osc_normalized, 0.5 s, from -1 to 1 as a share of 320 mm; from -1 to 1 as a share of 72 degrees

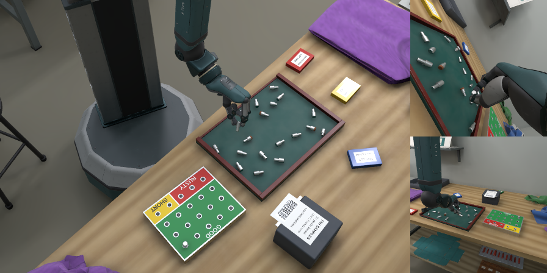R 525 199 69, 43 -4 -90, 73 60 32, 2, tips 15 33 124, 16 56 126, 7 44 66. Camera 1164 -145 1133, -50 19 -84, 38 93 -1

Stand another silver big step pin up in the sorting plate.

[0.048, -0.031, 0.032, 0.391, 0.211, -0.357, 1.00, 0.000, 0.000, 0.000, 0.000, 0.000, 0.000, 0.000, 0.000, 0.004]
